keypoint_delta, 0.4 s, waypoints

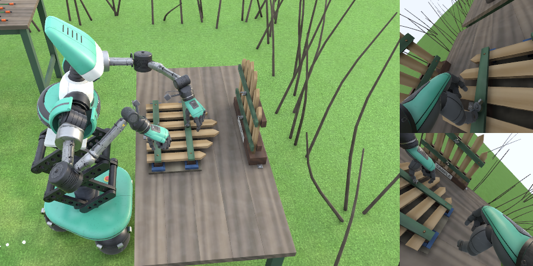R -134 1205 1130, 0 100 -1, 99 0 10, 24, tips 15 19 125, 15 74 126, 6 43 74, -10 41 66, -21 39 60. L 1 1330 1390, 0 100 -1, -66 1 75, 36, tips 17 -9 125, 15 -77 125, 7 -43 74, -10 -40 66, -21 -39 59. Base. Camera 1405, 2 70 71, 100 -2 0

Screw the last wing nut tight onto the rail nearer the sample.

R502501500504500500495500499t500500500i500500500m500500500r500500500l500500499 L505500501513499486489499512t489478497i500500500m500500500r500500500l500500500 B500500500
